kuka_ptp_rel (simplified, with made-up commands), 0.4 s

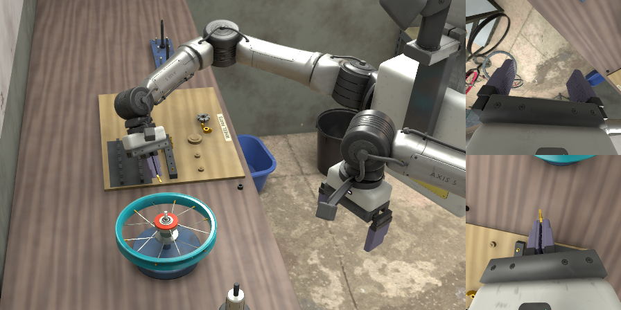R joints 102 69 -110 86 -51 69 -74, 536 -413 920, 9 58 -81, 99 -15 0, 2. L joints 122 32 -98 94 118 -97 62, 500 136 1140, 0 0 -100, 0 -100 0, 94. Torso joints 223. Base. Camera 1157 561 1830, -54 -60 -60, -77 64 5

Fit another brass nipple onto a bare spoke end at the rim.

R: PTP_REL {A1 -14.63, A2 -2.80, A3 9.56, A4 -6.78, A5 25.55, A6 -8.84, A7 -14.55}
R: GRIP(0.3)
